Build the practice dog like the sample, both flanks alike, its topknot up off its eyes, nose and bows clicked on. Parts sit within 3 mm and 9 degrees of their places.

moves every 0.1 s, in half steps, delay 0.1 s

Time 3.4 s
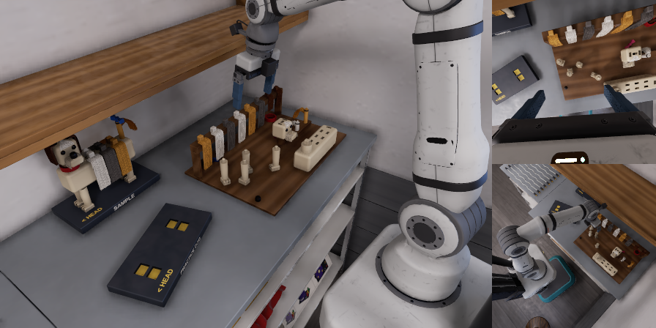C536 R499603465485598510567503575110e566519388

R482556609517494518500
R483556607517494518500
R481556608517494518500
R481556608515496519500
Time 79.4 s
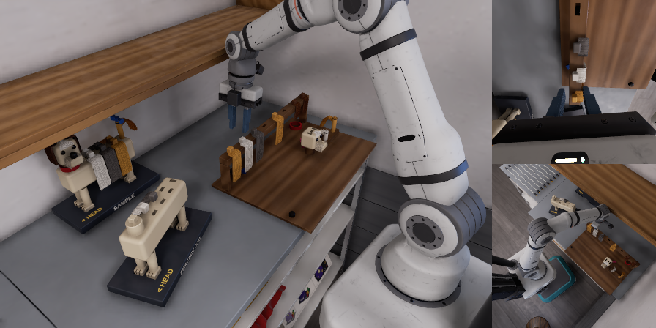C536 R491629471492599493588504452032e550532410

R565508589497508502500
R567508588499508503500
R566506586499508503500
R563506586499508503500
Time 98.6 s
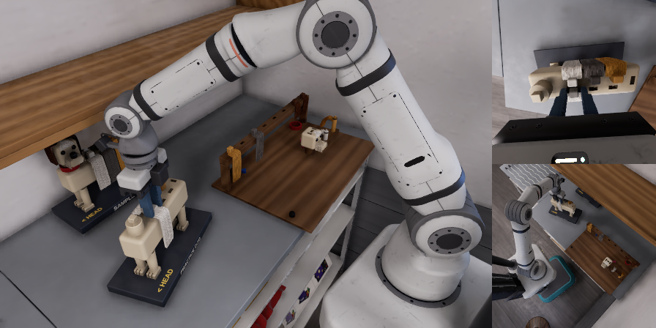C536 R445632390500600500530500595025e528533376

R501484502
R502470503
R509466516
R521474532500502500510
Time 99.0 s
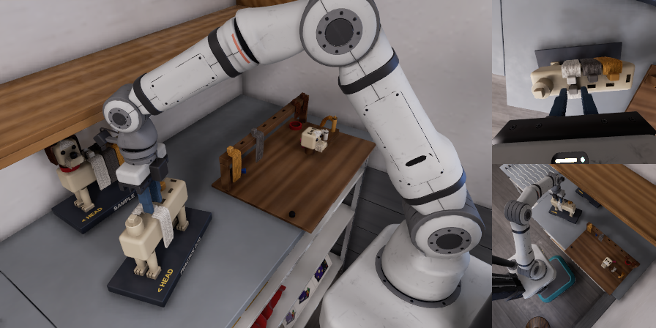C536 R445628391500600500530501595025e529532376

R535484556500506500500
R546490575501508502500
R553496587501508502500
R556502592500508500500
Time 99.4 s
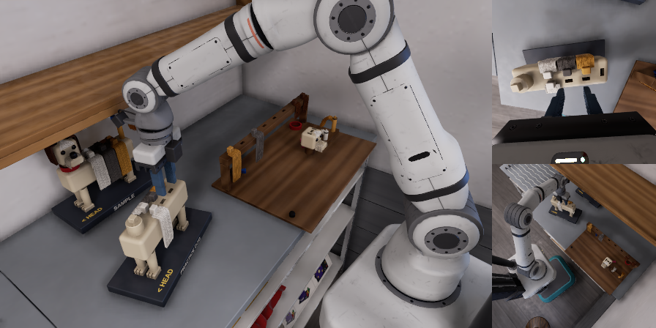C536 R452625403499600500534501594035e534529380

R557506594502510499500
R557508594502510499500
R559508593503510501500
R559508593501510502500
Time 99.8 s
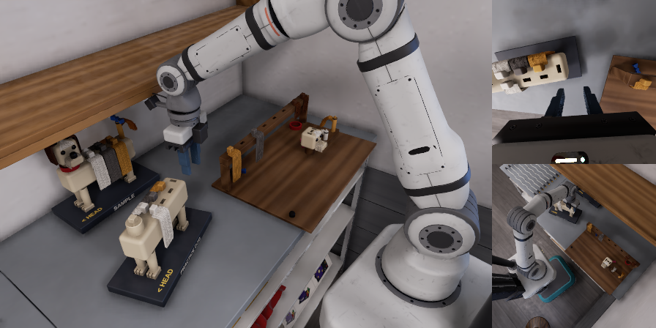C536 R464626423499600500540500592035e540527386

R559508593501510502500
R559510593502508499500
R556510592502508499500
R556510592503508501500
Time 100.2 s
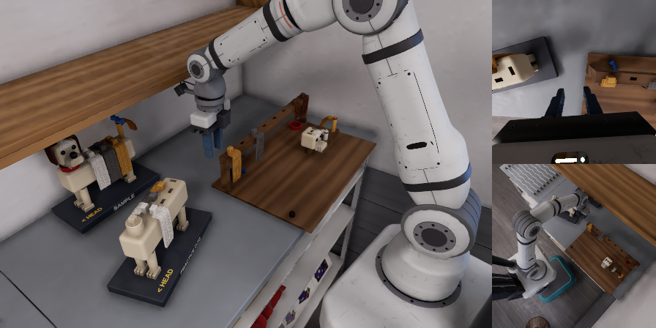C536 R475628442498600501545500589035e544527393

R559508593503510501500
R560508592503510501500
R559510593501510502500
R556510592501508502500
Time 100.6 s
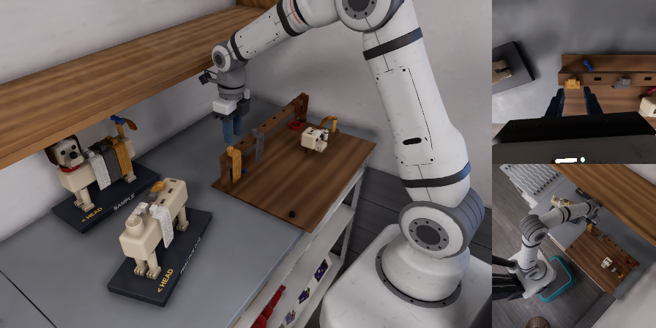C536 R487630461497600502551500586035e548528401

R555508591501508502500
R553508583502508499500
R544506567502506499500
R530504547500504500500
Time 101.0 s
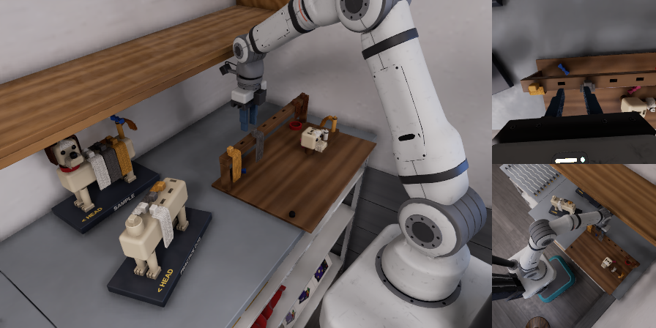C536 R498632479497600502556500583035e550531410

R516502523501504502500
hold
R502500499502500499500
hold
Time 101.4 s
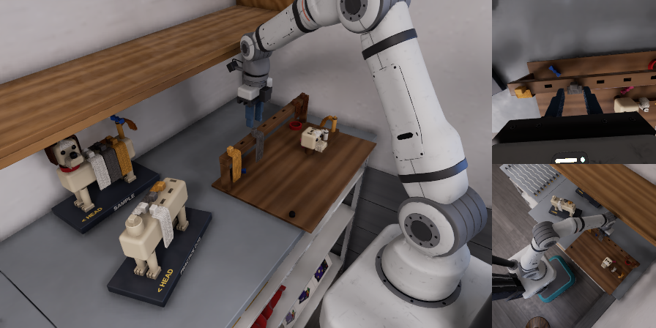C536 R501632484496600503558500581035e551533414

hold
R500514500500500500494
R500528500
R498538501
